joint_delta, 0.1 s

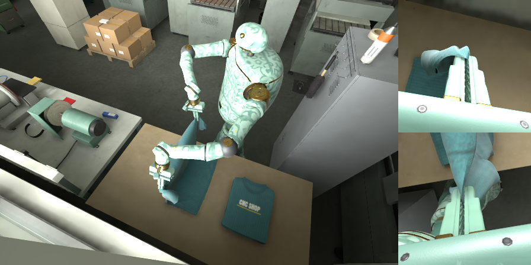R joints 92 0 -101 95 118 -78 56, 321 118 368, -11 22 -97, 85 -49 -21, 3. L joints 80 53 -85 66 85 -97 -74, 555 538 366, 17 47 -87, 88 -47 -8, 3. Torso joints 540. Base. Camera 427 879 1283, -9 -58 -81, -99 13 2

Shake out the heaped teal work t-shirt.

R507501502505502499505501 L488505531509492484500497 T477
